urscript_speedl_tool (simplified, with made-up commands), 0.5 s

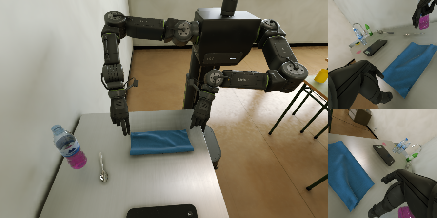R -147 496 441, -3 100 0, 27 1 -96, 72, tips 13 -1 106, 19 82 106, 5 85 106, -8 34 55, -18 33 49. L 128 520 476, -22 97 5, 23 0 97, 24, tips 12 -14 104, 12 -64 106, 5 -36 62, -8 -34 56, -18 -33 50. Camera 1504, 1 68 73, 100 -1 0

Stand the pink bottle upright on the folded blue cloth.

right: speedl(in_tool([-0.142, 0.041, -0.166, 0.01, -0.13, 0.15]), a=5)
right: rq_move(66)
right: set_thumb([0.000, 0.017, 0.001])
right: set_index([0.002, -0.012, 0.000])
right: set_middle([0.000, -0.010, -0.001])
right: set_ring([0.000, 0.000, 0.003])
right: set_little([0.000, 0.000, 0.000])
left: speedl(in_tool([-0.101, 0.064, -0.113, 0.00, 0.00, 0.00]), a=5)
left: rq_move(180)
left: set_thumb([0.000, 0.000, 0.000])
left: set_index([0.000, 0.000, 0.000])
left: set_middle([0.000, 0.000, 0.000])
left: set_ring([0.000, 0.000, 0.000])
left: set_little([0.000, 0.000, 0.000])
